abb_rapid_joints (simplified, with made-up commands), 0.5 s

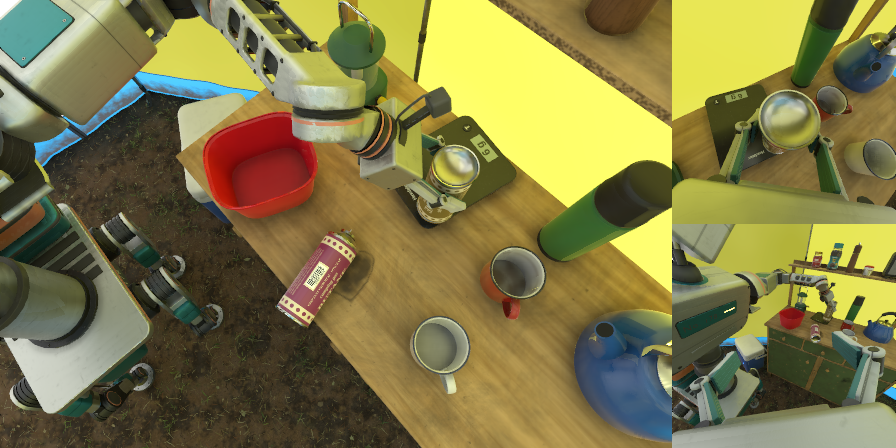R joints 76 27 -20 100 -90 114 -87, 467 -99 384, -37 88 -29, 84 45 29, 144. L joints 76 99 -60 104 -143 81 35, 530 774 159, 46 49 -74, 72 -69 -1, 66. Torso joints 191. Camera 637 492 741, -29 17 -94, 66 75 -7
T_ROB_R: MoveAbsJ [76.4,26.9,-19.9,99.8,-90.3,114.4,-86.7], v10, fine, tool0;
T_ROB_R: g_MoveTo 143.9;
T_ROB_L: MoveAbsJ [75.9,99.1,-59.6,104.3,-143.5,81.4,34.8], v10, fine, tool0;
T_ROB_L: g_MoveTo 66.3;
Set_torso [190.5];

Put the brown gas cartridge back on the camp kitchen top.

T_ROB_R: MoveAbsJ [76.3,27.0,-19.9,99.9,-90.3,114.4,-86.7], v10, fine, tool0;
T_ROB_L: MoveAbsJ [74.7,89.9,-55.7,108.3,-152.2,90.1,36.5], v200, fine, tool0;
T_ROB_L: g_MoveTo 56.7;
